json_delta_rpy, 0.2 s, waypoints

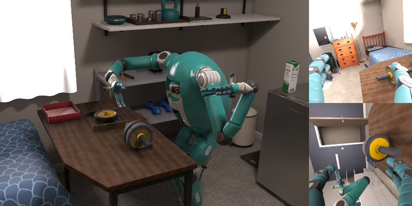R 476 5 223, 3 97 -25, -2 -25 -97, 108, tips 0 -63 146, 12 62 147, -12 62 147. L 199 459 359, 99 -10 4, -9 -96 -26, 126, tips 0 75 145, 12 -74 147, -12 -74 147. Base. Camera 1175 1773 893, -43 -84 -35, -89 45 1

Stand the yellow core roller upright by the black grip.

{"right": {"position": {"x": 0.0, "y": 0.0, "z": -20.7}, "grip": 0.73, "thumb": {"thumb_x": 0.0, "thumb_y": 6.5, "thumb_z": 0.0}, "index": {"index_x": 0.0, "index_y": -11.1, "index_z": 0.0}, "middle": {"middle_x": 0.0, "middle_y": -11.1, "middle_z": 0.0}}, "left": {"position": {"x": 29.0, "y": -15.1, "z": -13.8}, "rotation": {"roll": -1.1, "pitch": 1.0, "yaw": -9.0}}}
